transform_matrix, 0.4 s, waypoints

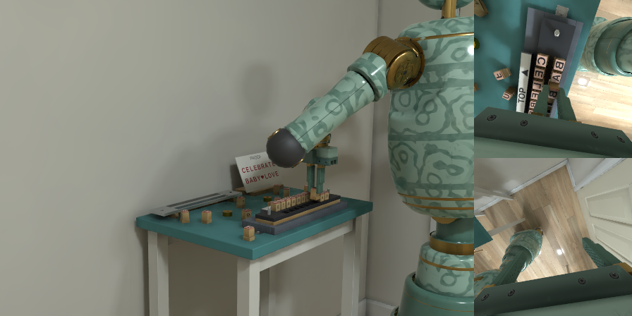R 339 -458 342, 0 0 -100, 0 -100 0, 110. L 306 216 78, 0 0 -100, -98 -20 0, 17. Base. Camera -804 1380 438, 77 -61 -17, -62 -78 1
right matrix: 1.000 0.004 0.001 0.339 0.004 -1.000 -0.002 -0.458 0.001 0.002 -1.000 0.342; gripper: 0.110
left matrix: 0.199 -0.980 0.005 0.306 -0.980 -0.199 0.001 0.216 0.000 -0.005 -1.000 0.078; gripper: 0.017
base: 0.000 0.000 0.000

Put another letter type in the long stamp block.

right matrix: 1.000 0.004 0.001 0.339 0.004 -1.000 -0.002 -0.457 0.001 0.002 -1.000 0.342
left matrix: 0.198 -0.980 0.003 0.306 -0.980 -0.198 0.000 0.215 0.001 -0.003 -1.000 0.073; gripper: 0.000
